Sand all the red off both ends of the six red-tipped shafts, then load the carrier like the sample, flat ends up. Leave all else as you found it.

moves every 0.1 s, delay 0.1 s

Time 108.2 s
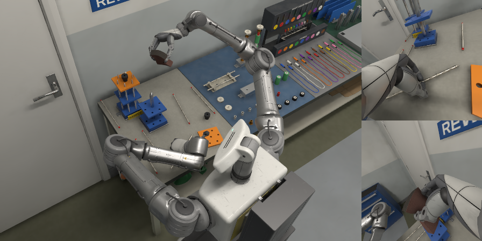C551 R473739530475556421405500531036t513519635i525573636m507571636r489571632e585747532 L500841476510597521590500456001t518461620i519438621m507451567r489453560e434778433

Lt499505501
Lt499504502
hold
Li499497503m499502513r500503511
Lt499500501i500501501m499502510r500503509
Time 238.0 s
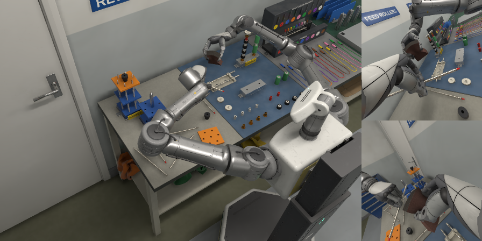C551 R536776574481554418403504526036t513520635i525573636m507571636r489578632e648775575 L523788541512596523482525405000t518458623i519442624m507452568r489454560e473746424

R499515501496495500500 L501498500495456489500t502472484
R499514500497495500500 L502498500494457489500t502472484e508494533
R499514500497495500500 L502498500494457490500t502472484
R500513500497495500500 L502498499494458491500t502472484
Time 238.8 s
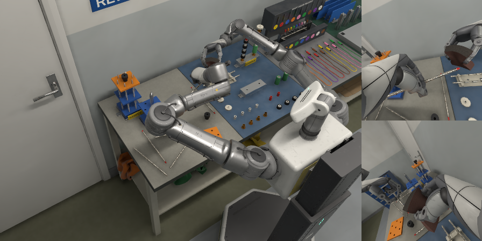C551 R535788574493545411401506511036t513520635i525573636m507571636r489578632e637782572 L523788541513596525586502449000t518458623i519442624m507452568r489454560e480741448

R494509484496493501500 L501499499499496500500t502472484
R481508484494492501500 Lt502472484
R478506487495493500500 Lt502472484
R498502492497496500500e486497496 Lt502472484
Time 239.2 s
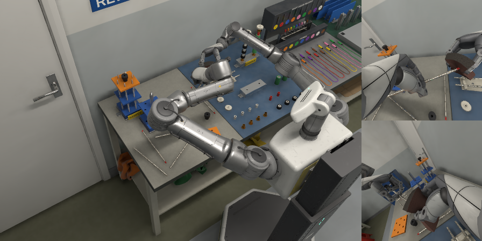C551 R532791570500540408400505502036t513520635i525573636m507571636r489578632e631784570 L523788541512596525589500455000t518458623i519442624m507452568r489454560e481741449

R522498496 Lt502472484
R537496499 Lt502472484
R530497500 Lt502472484
R503499499 L501499499t502472484
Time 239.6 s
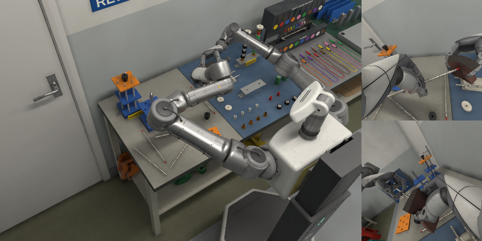C551 R539791568503538407400505499036t513519635i525573636m507571636r489578632e638787572 L523788541512596525589500455000t518458623i520442624m507452568r489454560e481741449

R478501498 Lt503472484
R465501497 Lt502472484
R473501498 Lt502472484
R499499498 Lt502472484
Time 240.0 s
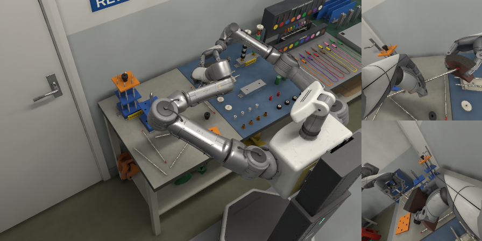C551 R532792568503537407400506499036t513519635i525572636m507571636r489578632e629785569 L523788541512596525589500455000t518458623i519442624m507452568r489454560e481741449

R524497498 L503498500500500500500t502472484
R536497500 L504498500t502472484
R528497500e525503508 Lt502472484
R502499499 Lt502472484
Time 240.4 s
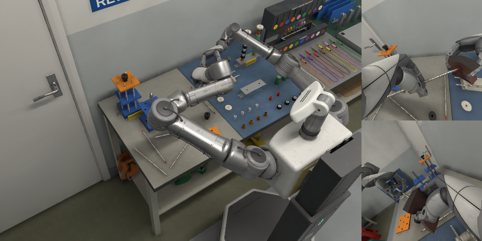C551 R539792568503538407400505499036t513519635i525573636m507571636r489578632e638787572 L523788541512596525589500455000t518458623i520442624m507452568r489454560e481741449

R478500498 Lt502472484
R466502498 Lt502472484
R474501498 Lt502472484
R499498498503503500500 Lt502472484
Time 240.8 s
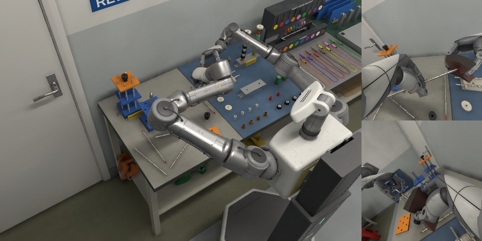C551 R532792568503537407400506499036t513519635i525573636m507571636r489578632e629784569 L523788541512596525589500455000t518458623i519442624m507452568r489454560e481741449

R524496498505506500500 Lt502472484
R538495497507510500500 Lt502472484
R531496496507511500500 Lt502472484
R505498498507512500500 Lt502472484
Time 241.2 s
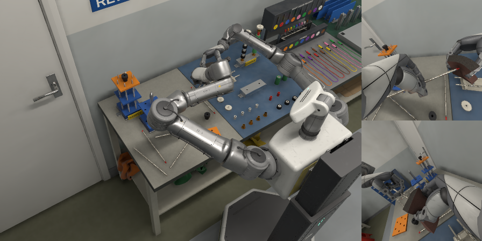C551 R539791568495544411401506509036t513520635i525572636m507571636r489578632e647787574 L523788541512596525589500455000t518458623i520442624m507452568r489454560e481741449

R480500501505511500500e499493501 Lt502472484
R468501504503507500500 Lt502472484
R474500504502504500500 Lt502472484
R498499498 Lt502472484
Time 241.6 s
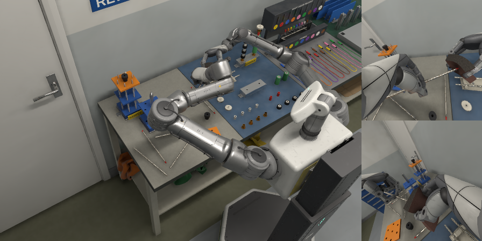C551 R533792569484550415402505521036t513519635i525572636m507571636r489578632e645784574 L523788541512596525589500455000t518458623i519442624m507452568r489454560e481741449

R522497493 Lt502472484
R534497491 Lt502472484
R528497493 Lt502472484
R502499499 Lt502472484
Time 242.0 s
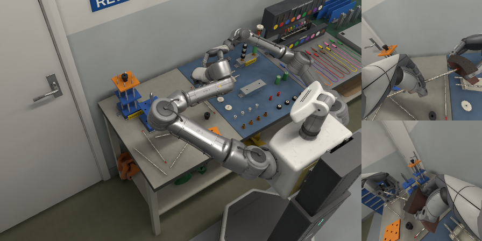C551 R537791568483551415403504523036t513520635i525572636m507571636r489578632e652785575 L523788541512596525589500455000t518458623i520442624m507452568r489454560e481741449

R478501504 Lt502472484
R466502506 Lt502472484
R474501504 Lt502472484
R499498499 Lt502472484
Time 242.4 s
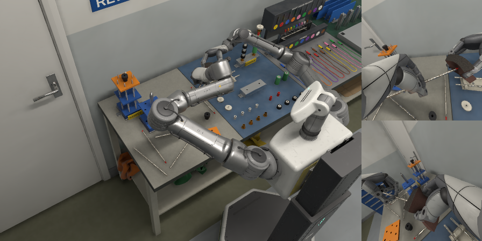C551 R533792569483550415403505522036t513520635i525572636m507571636r489578632e646785574 L523788541512596525589500455000t518458623i519442624m507452568r489454560e481741449

R522497494 Lt502472484
R534497491e534501505 Lt502472484
R527498493 Lt502472484
R503499499 Lt502472484
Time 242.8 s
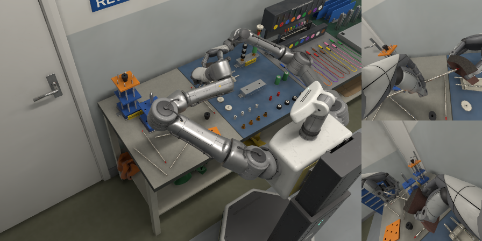C551 R537792568483550415403504523036t513520635i525572636m507571636r489578632e652785575 L523788541512596525589500455000t518458623i520442624m507452568r489454560e481741449

R483499506499499499500 Lt502472484
R483495513498496499500 Lt502472484
R493490519497493500500 Lt502472484
R500490518496492500500 Lt502472484
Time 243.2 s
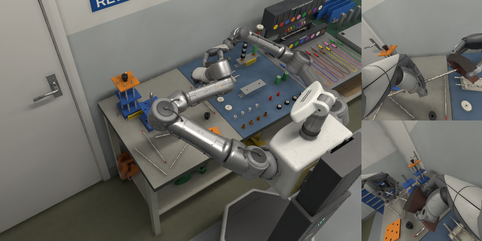C551 R535791570485549414402506520036t513520635i525573636m507571636r489578632e647784574 L523788541512596525589500455000t518458623i520442624m507452568r489454560e481741449

R501492512496492500500 Lt502472484
R501496505 Lt502472484
Lt502472484
Lt502472484
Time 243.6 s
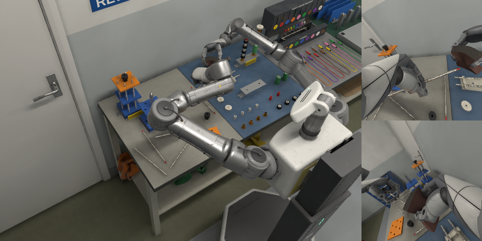C551 R535788576493545411401506510036t513520635i525573636m507571636r489578632e637781572 L523788541512596525589500455000t518458623i520442624m507452568r489454560e481741449

Lt502472484
Lt502472484
Lt502472484
R500505491498498501500 Lt502472484
R498512480495496502500 Lt502472484
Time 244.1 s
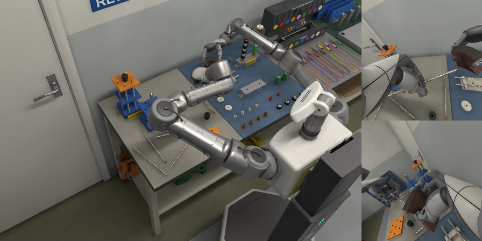C551 R535788575494544411401506510036t513520635i525573636m507571636r489578632e637782572 L523788541512596525589500455000t518458623i520442624m507452568r489454560e481741449

R488515477494494502500 Lt502472484
R476510483495494501500 Lt502472484
R486505490495494500500 Lt502472484
R510501494495494501500 Lt502472484
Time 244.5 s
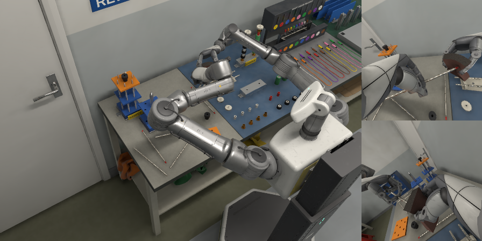C551 R529793568501537407400505501036t513519635i525572636m507571636r489578632e628785568 L522788541512596525590500455000t518458623i519442624m507452568r489454560e481741449

R530499497496496501500e520507506 Lt502472484
R536497500 Lt502472484
R518498500 Lt502472484
R490499499 Lt502472484
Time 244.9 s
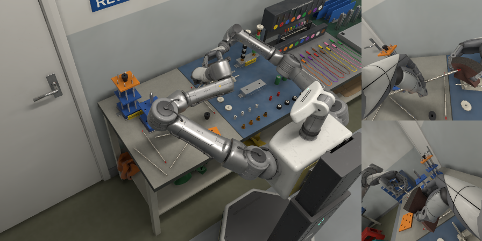C551 R540793568504534406400504497036t513520635i525573636m507571636r489578632e636788571 L523788541512596525589500455000t518458623i520442624m507452568r489454560e481741449

R470500497 Lt502472484
R465500497 Lt502472484
R485500498 Lt502472484
R512499498 Lt502472484
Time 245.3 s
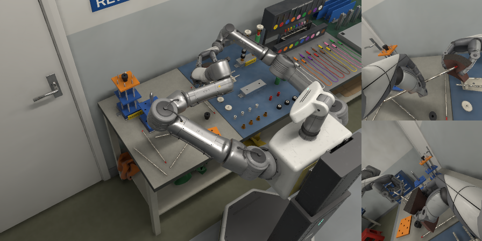C551 R529793568504533406400504497036t513519635i525572636m507571636r489578632e626785568 L522788541512596525590500455000t518458623i519442624m507452568r489454560e481741449

R532498499 Lt502472484
R536497500500500500500 Lt502472484
R516498500 Lt502472484
R489499499 Lt502472484
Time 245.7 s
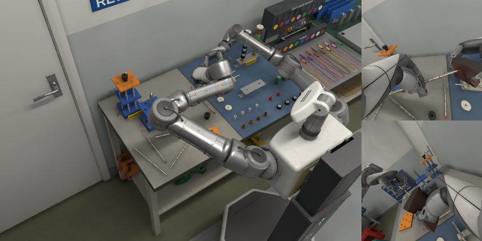C551 R540793568504534406400504497036t513520635i525573636m507571636r489578632e636789571 L523788541512596525589500455000t518458623i520442624m507452568r489454560e481741449

R470500497 Lt502472484
R466501497 Lt502472484
R485500497e478490492 Lt502472484
R512498498e510500504 Lt502472484
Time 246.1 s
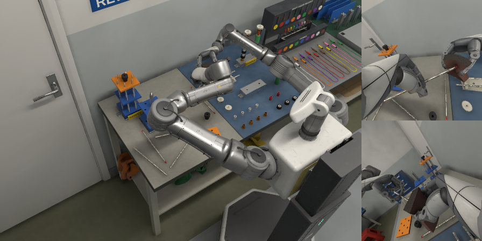C551 R529793567505533406400504496036t513519635i525572636m507571636r489578632e624785567 L522788541512596525590500456000t518458623i519442624m507452568r489454560e481741449

R532497500e533508511 Lt502472484
R537498500 Lt502472484i506526481
R517499499 Lt502472484
R489500499 Lt502472484
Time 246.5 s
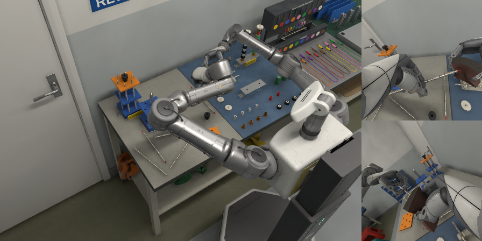C551 R540793568504534406400504497036t513520635i525573636m507571636r489578632e637788571 L524788541512596525589500455000t518458623i520442624m507452568r489454560e481741449

R469500498501501500500 Lt502472484
R466500498503504500500 Lt502472484
R487498498506507499500 Lt502472484
R514496498508510499500 Lt502472484
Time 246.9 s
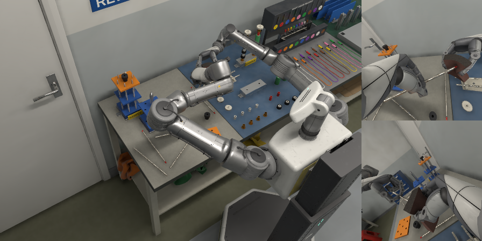C551 R529793568501536407400504500036t513519635i525572636m507571636r489578632e628786568 L522788541512596525590500455000t518458623i519442624m507452568r489454560e481741449

R533496497508512500500e560505517 Lt502472483
R538496494507513500500 Lt502472484
R519498495506512500500 Lt502472484
R491499500505512500500 Lt502472484
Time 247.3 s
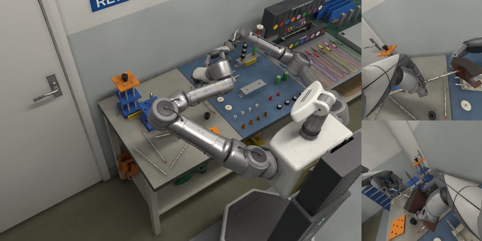C551 R540792567487546412402505517036t513520635i525573636m507571636r489578632e649787574 L523788541512596525589500455000t518458623i520442624m507452568r489454560e481741449

R472500505505513500500 Lt502472484
R469499508504513501500 Lt502472484
R488498503503514502500 Lt502472484
R513498494503514502500 Lt502472483
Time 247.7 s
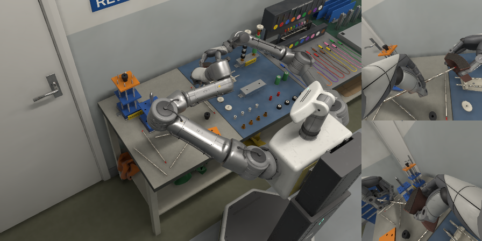C551 R530793570471551419406502534036t513519635i525572636m507571636r489578632e651785575 L522788541512596525590500456000t518458623i519442624m507452568r489454560e481741449

R530498486502512502500 Lt502472483
R533499482501508501500 Lt502472483
R514499490e518494500 Lt502472484
R489500504500501500500 Lt502472484
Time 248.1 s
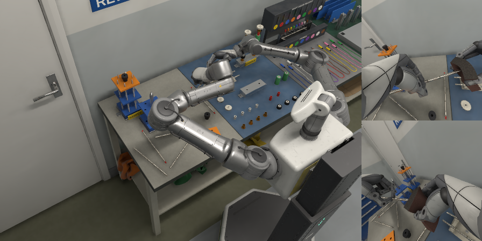C551 R540792566458552425412499548035t514520635i525572636m507571636r489578632e668783575 L523788541512596525589500455000t518458623i520442624m507452568r489454560e481741449

R472500513 Lt502472484
R470499515 Lt502472484
R487498506 Lt501472484
R511498492 Lt501472483i506526480
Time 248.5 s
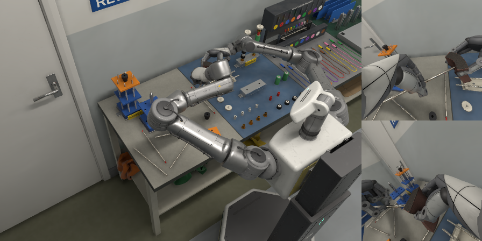C551 R530793571459552425412500548036t513519635i525572636m507571636r489578632e659783575 L522788541512596525590500456000t518458623i519442624m507452568r489454560e481741449

R527498484 Lt501471483
R531499482 Lt502471483
R514500492 Lt502472484
R490500505500499500500 Lt502472484
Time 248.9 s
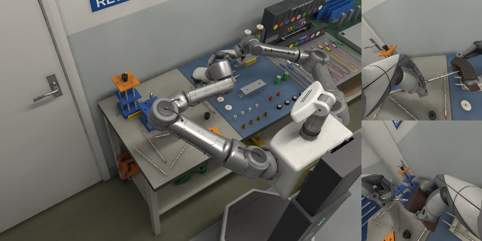C551 R540792566458552426413499549035t514520635i525573636m507571636r489578632e670782575 L524788541512596525589500455000t518458623i520442624m507452568r489454560e481741449

R472500513499495499500 Lt501472483
R467500514499491498500 Lt502472484
R484499504499488499500 Lt502472484
R509499493498487499500 Lt501471483
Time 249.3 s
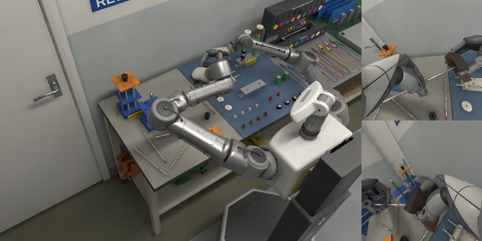C551 R530793570466551421409501541036t513520635i525572636m507571636r489578632e657784575 L523788541512596525590500456000t518458623i519442624m507452568r489454560e481741449

R527498488497488499500e504503500 Lt501471483
R532497490497488499500 Lt502472483
R514499496496488500500 Lt502472483
R488501503495487500500 Lt501472484
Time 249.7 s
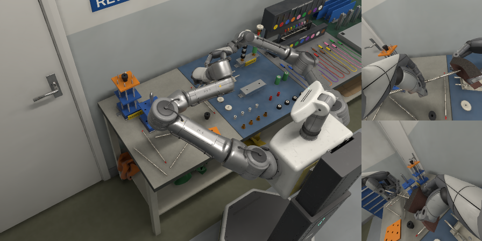C551 R540792567480549415403504525035t513520635i525572636m507571636r489578632e656785575 L523788541512596525589500455000t518458623i520442624m507452568r489454560e481741449

R479498511496490499500 Lt501472484
R489492517497494499500 Lt502472484
R501489519498497500500 Lt502472484
R504490516499497501500 Lt502472484
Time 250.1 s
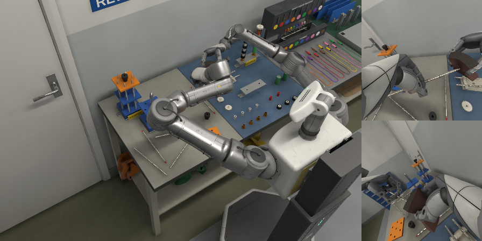C551 R535790573492543410401505512035t513520635i525572636m507571636r489578632e640784572 L523788541512596525589500455000t518458623i520442624m507452568r489454560e481741449

R502495510 Lt502472484
R500498503500499500500 Lt502472484
Lt502472484
Lt502472484
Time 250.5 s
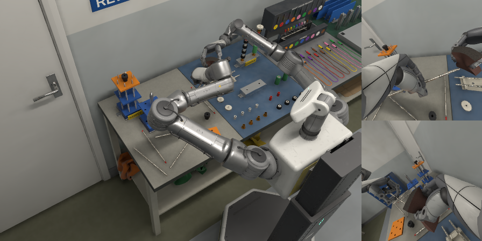C551 R535789576493542410401505510035t513520635i525573636m507571636r489578632e637782572 L523788541512596525589500455000t518458623i520442624m507452568r489454560e481741449

Lt502472484
Lt502472484
R501495499 L498502500500502500500t502472484
R501484499 L491510504500506500500t502472484
R501474499 L483520507500511500500t502472484
R501469498 L476528510500516499500t502472484
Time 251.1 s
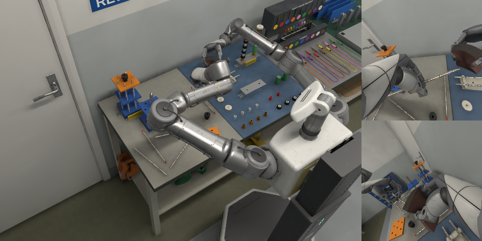C551 R535787576493542410401505510035t513520635i525573636m507571636r489578632e636781572 L522790542513596524588500452000t518458623i520442624m507452568r489454560e480742448

R500472498 L473533511501518499500t502472484e487527481
R501482499 L471534512501519500500t502472484e488526481
L472535512501519500500t501472484e490525484
L472534513502520500500t501472484e492525487
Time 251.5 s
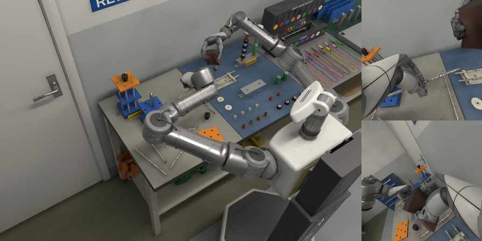C551 R535776576493543410401505510035t513520635i525573636m507571636r489578632e635775572 L511803546519596520574499433000t518458623i520442624m507452568r489454560e475752441

L472535513502520499500t501472484e494523491
L471534513501519499500t501472484
L471535513501519499500t501472484
L472537513501518500500t501472484
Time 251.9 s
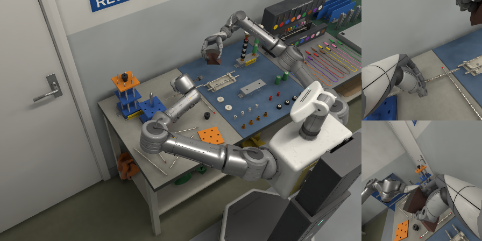C551 R535776576493543410401505510035t513520635i525573636m507571636r489578632e635775572 L498819552525596513550499413000t518458623i520442624m507452568r489454560e472762437

L476537511501516500500t501472484
L485535507501510500500t501472484
L494532503501505500500t501472484e501516507
L499525500t501472484
